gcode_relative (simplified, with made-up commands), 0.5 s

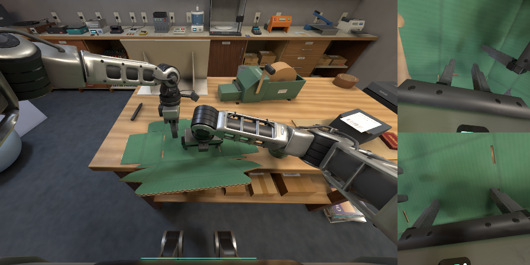R 419 -10 17, 31 3 -95, 8 -100 0, 110. L 466 92 50, -20 -1 -98, -98 -7 20, 36. Base. Head 0 49. Camera 115 0 439, 66 0 -75, 0 -100 0

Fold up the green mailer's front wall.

T1 G91 G1 X0.0 Y0.0 Z0.0 A0.0 B0.0 C0.0 S110.0
T2 G91 G1 X30.1 Y-13.8 Z5.8 A0.0 B-7.5 C0.0 S28.9
